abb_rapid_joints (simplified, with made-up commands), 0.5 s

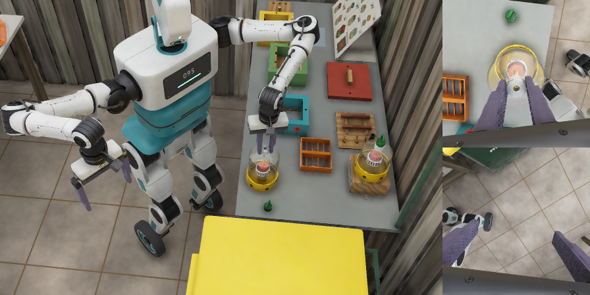R joints 10 110 16 104 -63 109 -160, 320 -452 390, 0 0 -100, 0 -100 0, 128. L joints 107 32 -107 109 101 -78 39, 413 114 187, 0 0 -100, -57 -82 0, 31. Torso joints 386. Base. Camera 1113 -739 1549, -46 42 -78, 68 73 -1
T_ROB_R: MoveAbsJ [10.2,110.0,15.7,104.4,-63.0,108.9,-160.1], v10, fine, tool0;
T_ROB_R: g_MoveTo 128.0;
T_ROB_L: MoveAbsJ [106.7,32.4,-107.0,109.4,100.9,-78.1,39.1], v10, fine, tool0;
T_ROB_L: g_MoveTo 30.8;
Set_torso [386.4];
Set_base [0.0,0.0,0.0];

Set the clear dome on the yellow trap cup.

T_ROB_L: MoveAbsJ [104.4,32.2,-108.3,109.8,98.2,-76.2,39.9], v50, fine, tool0;
T_ROB_L: g_MoveTo 23.0;
